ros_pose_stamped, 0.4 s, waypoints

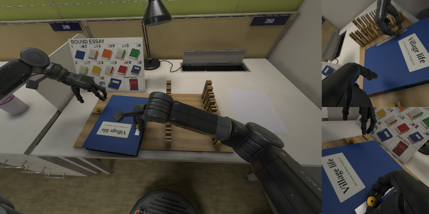R 398 187 67, -18 18 -97, 82 57 -5, 16, tips 15 29 124, 25 62 125, 6 60 125, -10 43 56, -22 42 51. L 467 435 112, 0 0 -100, -37 93 0, 86, tips 16 3 125, 23 -95 127, 6 -100 125, -10 -40 66, -22 -40 59. Base. Head 13 40. Camera 165 22 498, 62 17 -76, 22 -98 -4
right_pose: {position: {x: 0.3983, y: 0.1871, z: 0.0673}, orientation: {x: -0.461, y: -0.878, z: -0.038, w: 0.124}}
right_gripper: {position: 0.0164}
right_thumb: {thumb_x: 0.0150, thumb_y: 0.0294, thumb_z: 0.1242}
right_index: {index_x: 0.0248, index_y: 0.0620, index_z: 0.1254}
right_middle: {middle_x: 0.0056, middle_y: 0.0597, middle_z: 0.1246}
right_ring: {ring_x: -0.0099, ring_y: 0.0431, ring_z: 0.0559}
right_little: {little_x: -0.0217, little_y: 0.0417, little_z: 0.0511}
left_pose: {position: {x: 0.4666, y: 0.4348, z: 0.1124}, orientation: {x: -0.190, y: 0.982, z: -0.001, w: 0.000}}
left_gripper: {position: 0.0859}
left_thumb: {thumb_x: 0.0155, thumb_y: 0.0033, thumb_z: 0.1248}
left_index: {index_x: 0.0232, index_y: -0.0953, index_z: 0.1273}
left_middle: {middle_x: 0.0060, middle_y: -0.0999, middle_z: 0.1252}
left_ring: {ring_x: -0.0096, ring_y: -0.0403, ring_z: 0.0660}
left_little: {little_x: -0.0216, little_y: -0.0395, little_z: 0.0591}
base: {forward: 0.0000, left: 0.0000, turn_left: 0.000}
head: {pan: 0.222, tilt: 0.694}

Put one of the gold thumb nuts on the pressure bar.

right_pose: {position: {x: 0.4015, y: 0.1667, z: 0.1114}, orientation: {x: -0.473, y: -0.873, z: -0.039, w: 0.117}}
right_gripper: {position: 0.0283}
right_thumb: {thumb_x: 0.0149, thumb_y: 0.0249, thumb_z: 0.1242}
right_index: {index_x: 0.0238, index_y: 0.0687, index_z: 0.1254}
right_middle: {middle_x: 0.0056, middle_y: 0.0676, middle_z: 0.1245}
right_ring: {ring_x: -0.0099, ring_y: 0.0401, ring_z: 0.0599}
right_little: {little_x: -0.0207, little_y: 0.0388, little_z: 0.0541}
left_pose: {position: {x: 0.4677, y: 0.4405, z: 0.1021}, orientation: {x: -0.190, y: 0.982, z: -0.001, w: 0.000}}
left_gripper: {position: 0.0784}
left_thumb: {thumb_x: 0.0148, thumb_y: -0.0048, thumb_z: 0.1242}
left_index: {index_x: 0.0241, index_y: -0.1041, index_z: 0.1253}
left_middle: {middle_x: 0.0059, middle_y: -0.0916, middle_z: 0.1252}
left_ring: {ring_x: -0.0095, ring_y: -0.0403, ring_z: 0.0661}
left_little: {little_x: -0.0214, little_y: -0.0395, little_z: 0.0585}
base: {forward: -0.0001, left: 0.0002, turn_left: 0.000}
head: {pan: 0.224, tilt: 0.694}
